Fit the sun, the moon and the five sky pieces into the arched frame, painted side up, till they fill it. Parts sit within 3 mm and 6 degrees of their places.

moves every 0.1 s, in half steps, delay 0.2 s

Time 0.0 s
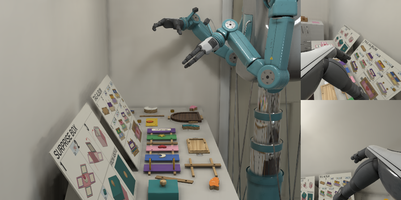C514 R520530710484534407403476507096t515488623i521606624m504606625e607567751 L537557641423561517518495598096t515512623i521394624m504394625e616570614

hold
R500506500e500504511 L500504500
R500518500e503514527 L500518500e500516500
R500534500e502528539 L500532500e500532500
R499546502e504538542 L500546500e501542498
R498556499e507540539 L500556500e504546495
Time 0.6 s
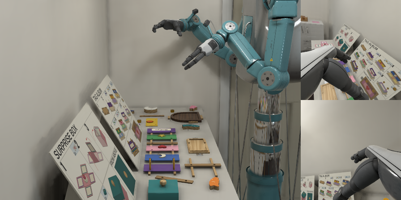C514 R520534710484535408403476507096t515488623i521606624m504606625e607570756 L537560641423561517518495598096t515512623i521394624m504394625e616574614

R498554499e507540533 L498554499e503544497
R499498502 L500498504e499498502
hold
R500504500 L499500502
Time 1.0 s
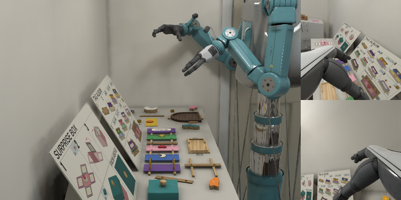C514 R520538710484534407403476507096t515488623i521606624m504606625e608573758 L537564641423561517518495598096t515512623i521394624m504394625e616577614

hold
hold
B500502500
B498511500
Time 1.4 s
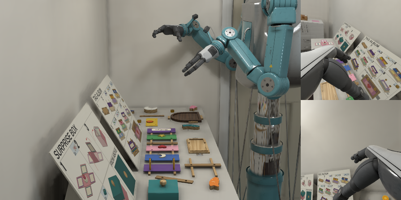C514 R520538710484534407403476507096t515488623i521606624m504606625e608574758 L537564642423561517518495598096t515512623i521394624m504394625e616577614

B495525500
B493538500
B492542500
B493536501
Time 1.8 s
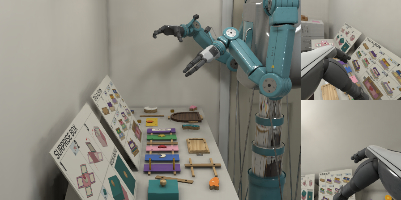C514 R522538701485534407403476507096t515488623i521606624m504606625e609574748 L538564632423562517518495598096t515512623i521394624m504394625e617577604

B496522500
B498507498
B496499491
B492499480
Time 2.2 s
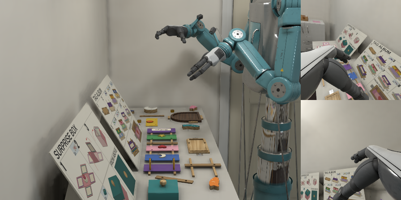C514 R523538688484535408403476508096t515488623i521606624m504606625e611574737 L540565620423561518518494598096t515512623i521394624m504394625e619577593

B487503467
B483506457
B479507448
B476508441
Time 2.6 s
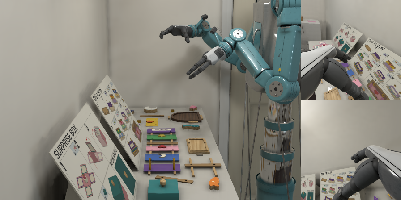C514 R532538698476534409404476517096t515488623i521606624m504606625e623574738 L541565629425561524527495596096t515512623i521394624m504394625e618577594

B473509434
B471510429
B470511426
B470511424
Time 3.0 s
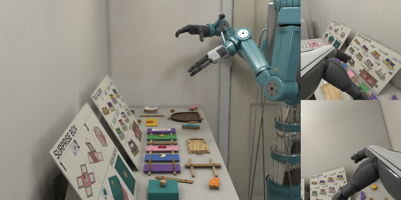C514 R552538714458534416410476535096t515488623i521606624m504606625e650574734 L548564644431561539545495589096t515512623i521394624m504394625e616577594

B470510424
B471510427
B472510431
B474509436
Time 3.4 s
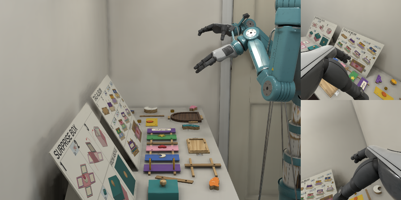C514 R580538726440534428420476556096t515488623i521606624m504606625e679574723 L559564659442561554565495576096t515512623i521394624m504394625e614577595

B478507443
B481506452
B485505462
B489503472
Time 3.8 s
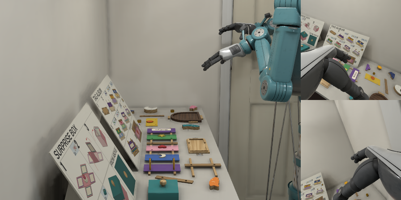C514 R602538731428534440432476569096t515488623i521606624m504606625e700574710 L570564668453561563577495563096t515512623i521394624m504394625e612577596

B493502483
hold
hold
B500500500
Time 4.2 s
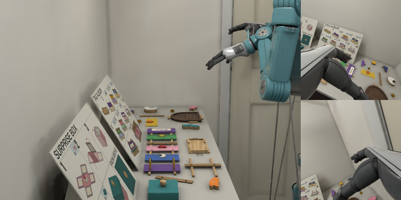C514 R609538731424534444436476573096t515488623i521606624m504606625e706574705 L574564671457561566581495558096t515512623i521394624m504394625e611577596

R500506500e508502507 L500506500
R500518500e519512518 L501518498e500518500
R500534500e527526525 L500534500e499534502
R499548502e529534526 L499548502e500544500
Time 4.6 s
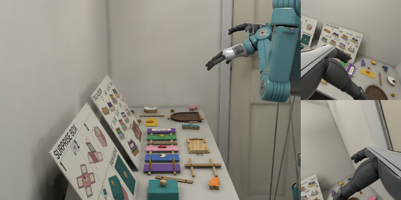C514 R609540731424535444436476573096t515488623i521606624m504606625e707575707 L573566670457561566581495558096t515512623i521394624m504394625e611579595

R499556502e530538522 L499556502e500546494
R500552500e523538517 L500552500e500544496
R501546498e517536517 L500544500e500544500
R500542500e515536518 L500542500e499544502
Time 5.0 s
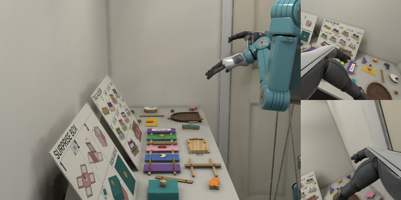C514 R609552731424535444436476573096t515488623i521606624m504606625e713583711 L573578671457561566581495558096t515512623i521394624m504394625e611588594

R500540500e514534520 L500542500e499544504
R500536500e515532523 L500536500e498544506
R500524500e512526526 L500524500e498540512
R501508498e509510521
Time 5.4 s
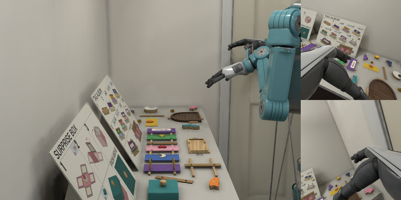C514 R609560731424535444436476573096t515488623i521606624m504606625e717590716 L573586671457561566581495558096t515512623i521394624m504394625e611598595

Re507498511
hold
hold
L500502500
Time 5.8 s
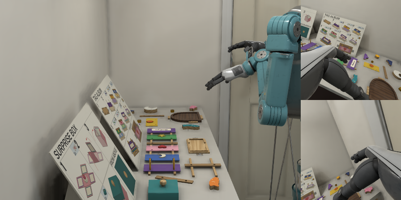C514 R609560731424534444436476573096t515488623i521606624m504606625e718591718 L573587671457561566581495558096t515512623i521394624m504394625e611600596

hold
Lm500503500
Li498500500m500520498
Li496500500m500547483
Li495500500m502555459
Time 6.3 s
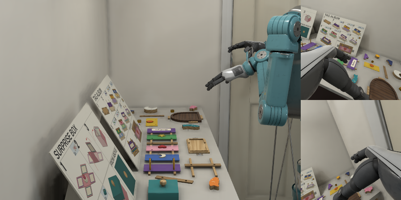C514 R609561731424534444436476573096t515488623i521606624m504606625e718591718 L573587671457561566581495558096t515512623i521394624m504396625e611600596

Lm502539454
Li498500500m502515468
hold
Lm500500496
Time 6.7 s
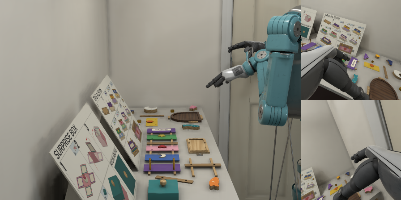C514 R609561731424534444436476573096t515488623i521606624m504606625e718591718 L573587671457561566581495558071t515512623i516396624m506456578e611600596

hold
L498500499m500500499
L492498499501498503500
L484496498502498507500e502500494
L471494498503496510500e505500491
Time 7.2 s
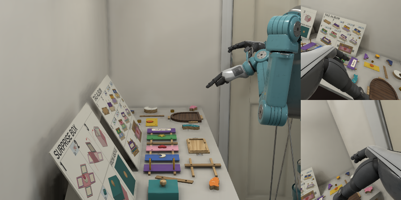C514 R609561731424534444436476573096t515488623i521606624m504606625e718591718 L573587671456561566581495558072t515512623i516394624m506456574e611600596

L462492494503494514500e507500488
L450488492504494518500e506500483
L441486487504494523500e508500479
L432482481503494527500e511498476
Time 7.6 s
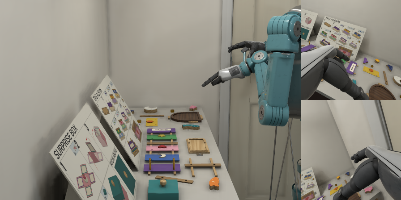C514 R609561731424534444436476573096t515488623i521606624m504606625e718591718 L566585670449556566579500561072t515512623i516394624m506456574e612600594

L428480475501492530500e512496473
L425480468498494533500e513496471
L421480460492496538500e513496464
L421478454487498540500e514494463
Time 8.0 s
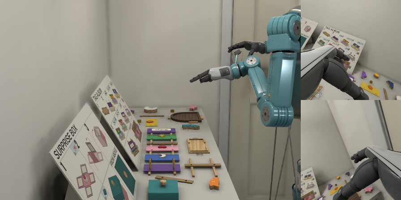C514 R609561731424534444436476573096t515488623i521606624m504606625e718591718 L549580665435542563574517565072t515512623i516394624m506456574e614600588

L423480448483500541500e517490461
L427484443478504541500e518490458
L433490439470508540500e519488456
L439498435463510537500e519486454
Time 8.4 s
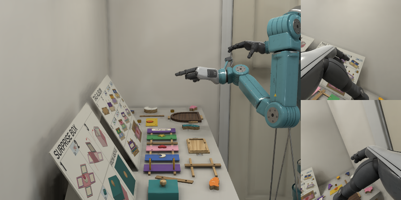C514 R609561731424534444436476573096t515488623i521606624m504606625e718591718 L534576655426530560567542562072t515512623i516394624m506456574e617598580

L447508429458512531500e521482455
L453518425454516526500e522480453
L460528419448518519500e522478453
L467540411445518511500e521476455
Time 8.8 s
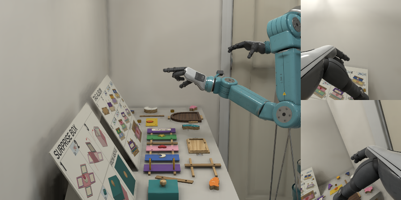C514 R609561731424534444436476573096t515488623i521606624m504606625e718591718 L521576641424527558557572540072t515512623i516394624m506456574e621594570

L475548401443518504500e521472455
L485554390441518497500e521470455
L494558378442516489500e521468455
L503556367445512482500e520466456
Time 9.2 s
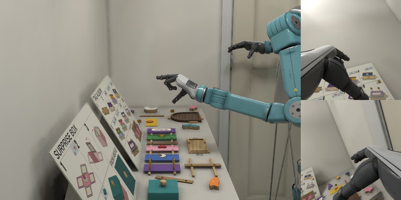C514 R609561731424534444436476573096t515488623i521606624m504606625e718591718 L515586621429546554554584500072t515512623i516394624m506456574e625588560

L513554357445508475500e518464458
L524546351448506472500e517464459
L532536350454504470500e516464463
L540526353459500468500e514464467
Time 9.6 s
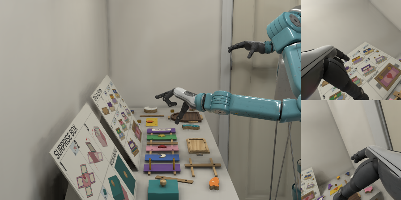C514 R609561731424534444436476573096t515488623i521606624m504606625e718591718 L518600587443576532564565459072t515512623i516394624m506456574e629581551

L547516357461496466500e514466469
L551504368468494467500e512468473
L555496382471492468500e511470476
L554490394476492472500e510472480
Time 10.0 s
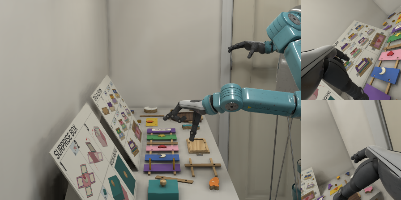C514 R609561731424534444436476573096t515488623i521606624m504606625e718591718 L526604559461591510575538447072t515512623i516394624m506456574e633574545

L551488408479492475500e507474481
L545486425485492477500e506478485
L539486442488492481500e504484489
L529486455490494486500e503486491
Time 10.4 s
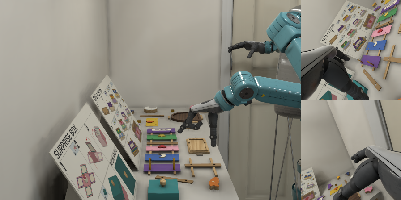C514 R609561731424534444436476573096t515488623i521606624m504606625e718591718 L538602537479598493584514447072t515512623i516394624m506456574e635569541

L522490470493496491500e502490494
L513494483e501494496
Le501498498
hold
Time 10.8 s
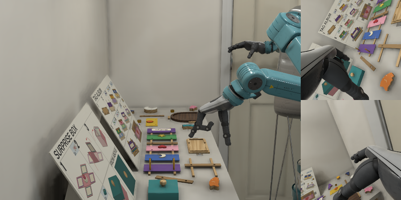C514 R609561731424534444436476573096t515488623i521606624m504606625e718591718 L545599528489598486587503450072t515512623i516394624m506456574e635567540

hold
L500502500
L500508500t500494501i500505501
L500516500t500489501i500511501
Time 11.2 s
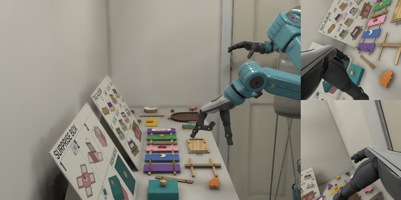C514 R609561731424534444436476573096t515488623i521606624m504606625e718591718 L545600528489598486587503450072t515512623i516395624m506456574e635567540

L500524500501500498500t500488501i500512501
L500530500t500487500i500513500
L500532500t500488500i500513500
L500536500t500487500i500513500
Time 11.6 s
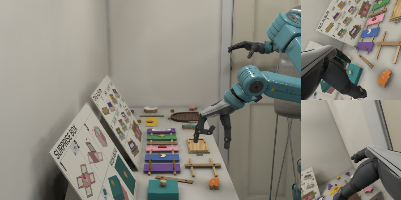C514 R609561731424534444436476573096t515488623i521606624m504606625e718591718 L545604528489599486587502450051t515499624i516409625m506456574e635569541

L500538500t500497500i500503500
L500538500t500490500i500508500m500500499
L500536500t500499500i500502500m500501500
L499536502t500497500i500505500
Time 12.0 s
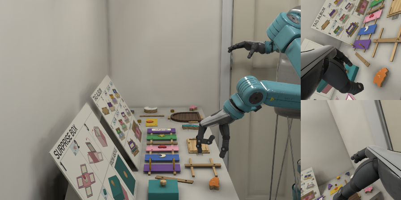C514 R609561731424534444436476573096t515488623i521606624m504606625e718591718 L545612528489599486587502450036t515488624i516419625m506456574e635571543

L500536500t500497500
L500536500t501489499i501512499m500500499
L500532500t500499500i500501500m500499500
L500528500500498500500t500496500i500503500
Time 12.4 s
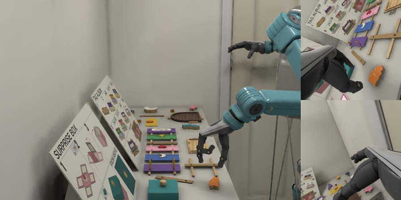C514 R609561731424534444436476573096t515488623i521606624m504606625e718591718 L545620528489599487586502450025t516482624i516426625m506457574e635574545

L500522500t499503500i499495500
L500514500
L500506500
hold
